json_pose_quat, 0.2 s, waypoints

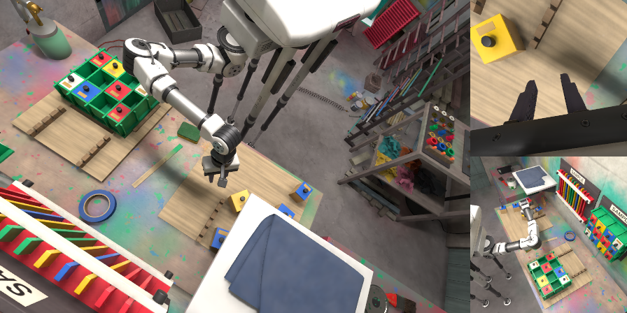R 544 365 1021, 9 19 -98, 92 -40 0, 36. Base. Camera 748 466 1753, -38 -16 -91, -78 59 22
{"arm": {"position": [0.544, 0.365, 1.021], "rotation": [0.057, -0.832, -0.544, -0.091], "gripper": 0.036}, "base": [0.000, 0.000, 0.000]}

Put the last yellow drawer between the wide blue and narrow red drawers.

{"arm": {"position": [0.522, 0.419, 1.019], "rotation": [0.068, -0.810, -0.573, -0.101]}}
